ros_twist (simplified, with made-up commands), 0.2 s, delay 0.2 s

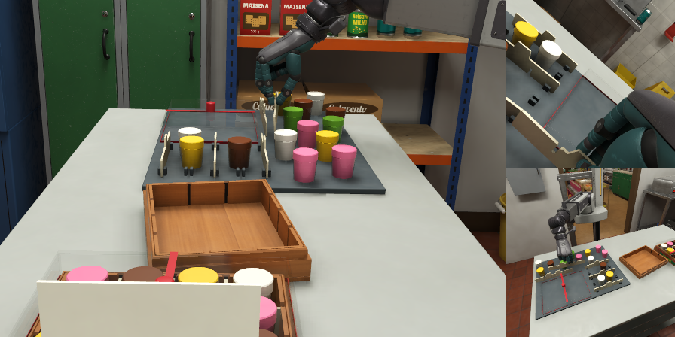R 708 -252 967, 1 0 -100, 100 8 1, 0, tips 15 41 121, 23 56 121, 6 54 122, -8 29 66, -17 31 57. Base. Camera 713 944 1240, 3 -94 -33, -100 -4 3

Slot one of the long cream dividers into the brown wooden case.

twist: {linear: {x: 0.038, y: 0.189, z: 0.048}, angular: {x: 0.00, y: -0.01, z: 0.04}}
gripper: {position: 0.000}
thumb: {thumb_x: 0.000, thumb_y: 0.000, thumb_z: 0.000}
index: {index_x: 0.000, index_y: 0.000, index_z: 0.000}
middle: {middle_x: 0.000, middle_y: 0.000, middle_z: 0.000}
ring: {ring_x: 0.000, ring_y: 0.000, ring_z: 0.000}
little: {little_x: 0.000, little_y: 0.000, little_z: 0.000}
cmd_vel: {linear: {x: 0.000, y: 0.000}, angular: {z: 0.00}}
